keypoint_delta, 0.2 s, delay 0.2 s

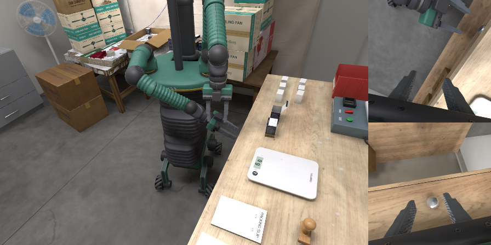R 188 780 861, 83 49 -28, 32 1 95, 58. L 85 580 736, -3 99 -13, 98 0 -21, 56. Base. Camera 852, -6 62 78, 100 9 0

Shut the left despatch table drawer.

done
